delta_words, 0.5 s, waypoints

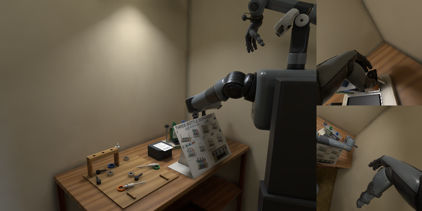R 540 -38 1251, 36 92 -18, -11 23 97, 96, tips 17 -13 122, 29 106 123, 6 107 125, -18 107 121. L 309 485 1602, -1 100 1, 64 1 -77, 32, tips 17 -22 124, 26 -71 125, 6 -71 125, -13 -40 66. Base. Camera 653, 0 23 97, 100 1 0

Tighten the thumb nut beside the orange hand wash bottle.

R right 0t500500500i500500500m500500500r500500500 L right 1 up 1 near 1 ccw 32 close 1t500500500i500500500m500500500r500500501 B500500500
